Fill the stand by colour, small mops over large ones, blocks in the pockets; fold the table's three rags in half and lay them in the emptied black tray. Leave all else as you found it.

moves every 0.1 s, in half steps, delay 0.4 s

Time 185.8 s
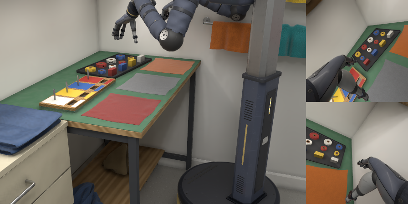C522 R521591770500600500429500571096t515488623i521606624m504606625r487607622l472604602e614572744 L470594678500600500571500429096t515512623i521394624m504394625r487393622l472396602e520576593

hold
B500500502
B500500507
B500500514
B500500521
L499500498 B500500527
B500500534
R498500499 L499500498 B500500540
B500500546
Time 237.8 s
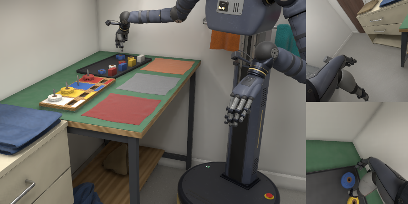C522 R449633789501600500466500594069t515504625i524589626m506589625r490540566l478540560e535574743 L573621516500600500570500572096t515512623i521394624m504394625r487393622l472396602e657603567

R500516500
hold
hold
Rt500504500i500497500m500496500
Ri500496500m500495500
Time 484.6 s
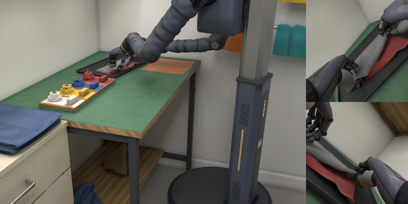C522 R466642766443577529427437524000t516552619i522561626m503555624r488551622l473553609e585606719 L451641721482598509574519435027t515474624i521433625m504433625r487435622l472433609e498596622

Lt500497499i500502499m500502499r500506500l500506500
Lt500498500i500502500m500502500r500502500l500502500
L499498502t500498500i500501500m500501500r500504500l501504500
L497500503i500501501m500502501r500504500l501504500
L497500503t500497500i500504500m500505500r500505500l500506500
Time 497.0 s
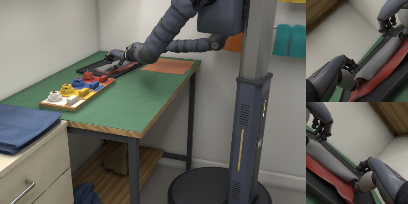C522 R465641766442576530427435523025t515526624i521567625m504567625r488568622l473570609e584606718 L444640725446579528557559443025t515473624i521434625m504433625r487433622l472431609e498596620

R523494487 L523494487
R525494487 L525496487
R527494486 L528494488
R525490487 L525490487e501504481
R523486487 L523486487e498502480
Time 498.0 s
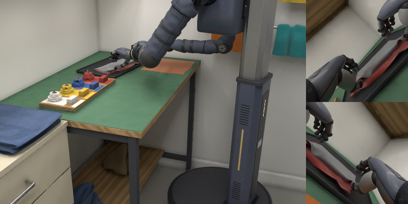C522 R474637761442576530427435523033t515523625i521570625m504571626r488571622l473573609e594609714 L453637721445579528557559443032t515477624i521429625m504430625r487429622l472427609e499599613

R505480496 L505480496
R504484499 L503484497
R504488499 L502488499
R502494499
L500498500
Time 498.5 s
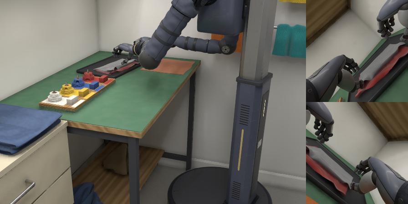C522 R478630759442576530427435524033t515523625i521570625m504571626r488571622l473573609e599610713 L457630719445579528557559443032t515477624i521429625m504430625r487429622l472427609e499600610

hold
hold
R498498499 L499500496
R497498497 B500500498
R495500495 L496498495 B500500494
R494500493 L496498493500498500500 B500500491
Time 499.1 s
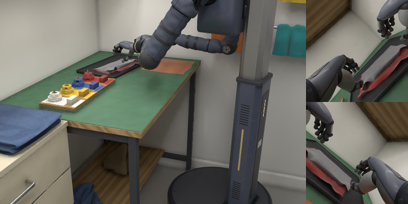C522 R478628759442576530427435524033t515523625i521570625m504571626r488571622l473573609e599610713 L457628719446579528557559443032t515477624i521429625m504430625r487429622l472427609e498600610

R492500492501498502500 L493500491 B500500489
R489500489500496500500 L492500488500496500500 B500500487
R484500486500496500500 L489500482 B500500484
R478500481500494500500 L486500479500496500500e491498484 B500500482
R475500478500494500500 L482500474500494500500e491498482 B500500481
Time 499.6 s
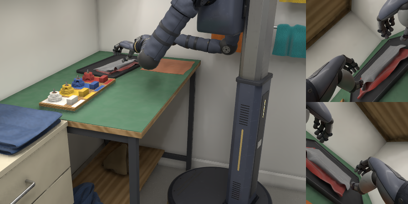C522 R479628760442576531428435525033t515523625i521570625m504571626r488571622l473573609e599610712 L458628720446579528557559443032t515477624i521429625m504430625r487429622l472427609e498600611

R472500475500494500500 L481500470500492500500e492498479 B500500480
R469500471500492500500 L480500466500492500500 B500500479
R467500470500492500500 L478500465500492500500 B500500477
R465498470500492500500 L475500463500492500500 B500500477
R462500469500492500500 L475500461500492500500 B500500477
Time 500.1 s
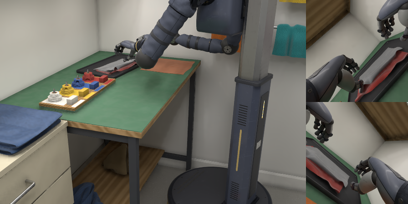C522 R482628762443576532428435525033t515523625i521570625m504571626r488571622l473573609e601610712 L459628722446579529556559442032t515477624i521429625m504430625r487429622l472427609e495600612

R461500465500490500500 L474500460500490500500 B500500477
R461500465500490500500 L472500460500490500500 B500500477
R462498467500490500500 L473500462500492500500 B500500478
R462498467500492500500 L475500461500492500500e488494472 B500500480
R464500469500492500500 L475500461500490500500 B500500481
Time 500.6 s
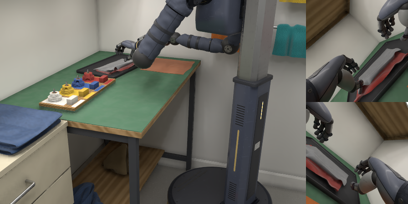C522 R483628763443576532429435526033t515523625i521570625m504571626r488571622l473573609e601609711 L460628723447579530555559441032t515477624i521429625m504430625r487429622l472427609e492600613

R465500470500492500500 L477500463500492500500 B500500482
R468498474500492500500 L478500467500492500500 B500500484
R472500473500492500500 L479500471500492500500 B500500487
R475500476500494500500 L482500472500494500500 B500500490
R478500479500494500500 L485500475500494500500 B500500492
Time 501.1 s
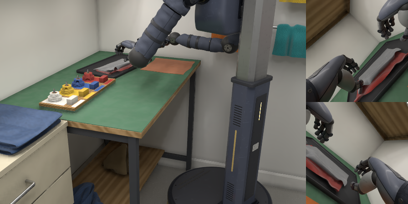C522 R482628762443576532428435526033t515523625i521570625m504571626r488571622l473573609e601607711 L460628723447579530556559442032t515477624i521429625m504430625r487429622l472427609e488599613

R481498485 L488498480 B500500494
R487500489500496500500 L490500486498496501500
R489500491 L492500488
R492500492 L495500491500498500500
R493500491500498500500 L496500493
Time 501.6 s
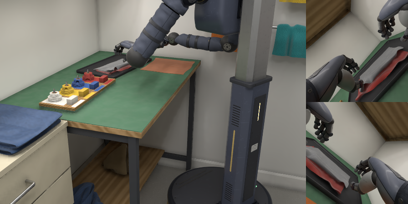C522 R480628760442576531428435524033t515523625i521570625m504571626r488571622l473573609e599606711 L458628720446579529557559443032t515477624i521429625m504430625r487429622l472427609e486598612

R497500497
hold
hold
hold
hold
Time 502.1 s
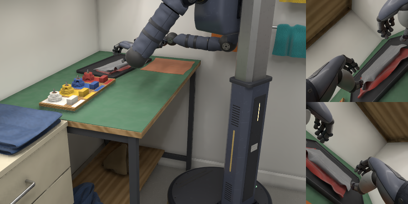C522 R478628758442576530427435523033t515523625i521570625m504571626r488571622l473573609e598606711 L457628718446579528558559443032t515477624i521429625m504430625r487429622l472427609e485598610

L492500502499498496500
L485502504497498490500t500501500m500499500r500499500
L478502504496496487500
L473504506496494485500
L467502507495494483500
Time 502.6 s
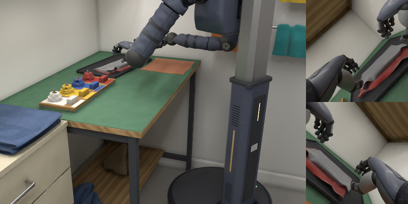C522 R478628758442576530427435523033t515523625i521570625m504571626r488571622l473573609e598605711 L456628718446580527558558444032t515477624i521429625m504430625r487429622l472427609e485598610

L463502508492494479500l500499500
L459504509492494477500
L458506512493492475500t500501500i500499500r500499500
L457506510493492475500
L459504509493492475500
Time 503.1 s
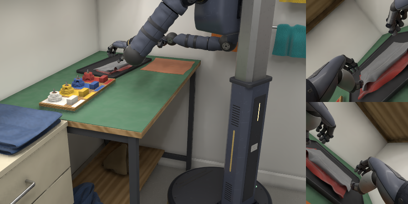C522 R478628758442576530427435523033t515523625i521570625m504571626r488571622l473573609e598605711 L450629719457588522568547444033t515477624i521429625m504429625r487428622l472427609e483596613

L461506511491494476500
L461510511491496476500
L460514513490498478500
L463518515488502479500
L465520514486504479500
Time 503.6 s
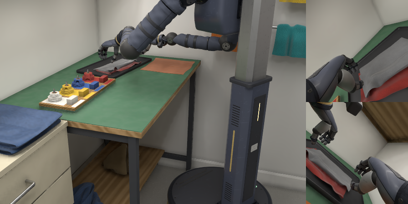C522 R478628758442576530427435523033t515523625i521570625m504571626r488571622l473573609e598605711 L439631722477597512581526447035t515478624i521428625m504429625r487427622l472426609e478592621

L468518513486504479500
L476516511488504480500
L482514509491504484500
L485516506493502490500
L487518506
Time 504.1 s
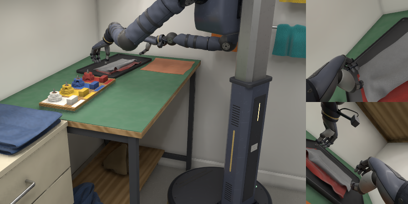C522 R478628758442576530427435523033t515523625i521570625m504571626r488571622l473573609e598605711 L430636725498600500583502444035t515478624i521428625m504429625r487427622l472426609e475585633

L493520504499500498500
L498516501
L499508498
hold
hold
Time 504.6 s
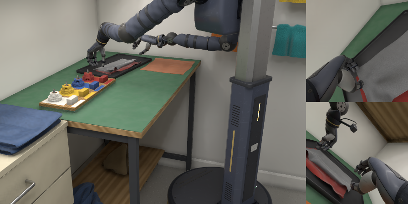C522 R478628758442576530427435523033t515523625i521570625m504571626r488571622l473573609e598605711 L426641728509599494581489443035t515478624i521428625m504429625r487427622l472426609e475580643

hold
L501504502
L501508502
L501508502
L500506500
L500506500
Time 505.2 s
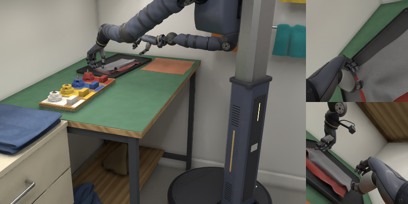C522 R478628758442576530427435523033t515523625i521570625m504571626r488571622l473573609e598605711 L426642727510599494581488443035t515478624i521428625m504429625r487427622l472426609e475580644

hold
L500504500
Lt500498500i500501500m500501500r500502500l500501500
L501504498t501495499r500505500l500505500
L503504497t501490498i500503500m500502500r500505500
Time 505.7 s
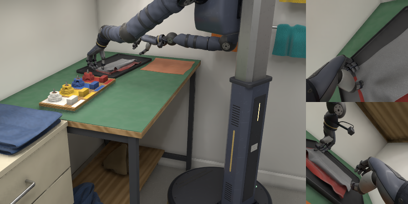C522 R478628758442576530427435523033t515523625i521570625m504571626r488571622l473573609e598605711 L425644728510599494581489443035t515478624i521428625m504429625r487427622l472426609e476580645

L505504495498500499500t501486497i500506499m500503499r500504500
L505504495497500497500l501502500
L505504496t500493499i500504500m500503500r500503500l501502500
L504502499t500496499i500503500m500503500l500503500
L503502497499500498500t500497500i500503500m500503500r500503500l500503500
